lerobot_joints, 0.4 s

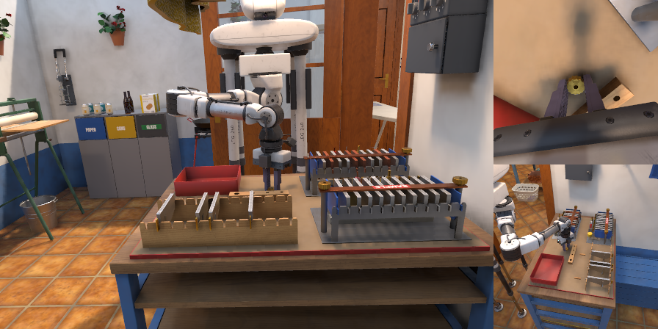R joints 62 94 -94 128 90 -85 -78, 623 10 27, 1 -1 -100, 59 81 0, 25. Torso joints 681. Base. Camera 1578 -3 391, -96 -6 -29, -5 100 -5
{"j1.pos": 61.9, "j2.pos": 94.1, "j3.pos": -93.9, "j4.pos": 127.5, "j5.pos": 90.4, "j6.pos": -84.6, "j7.pos": -78.4, "grip.pos": 23, "t1.pos": 680.9, "forward.pos": 0.0, "left.pos": 0.0, "turn_left.pos": 0.0}

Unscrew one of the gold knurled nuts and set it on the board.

{"j1.pos": 61.9, "j2.pos": 94.0, "j3.pos": -94.1, "j4.pos": 127.6, "j5.pos": 90.1, "j6.pos": -84.5, "j7.pos": -78.3, "grip.pos": 40, "t1.pos": 680.6, "forward.pos": 0.1, "left.pos": 0.0, "turn_left.pos": 0.0}
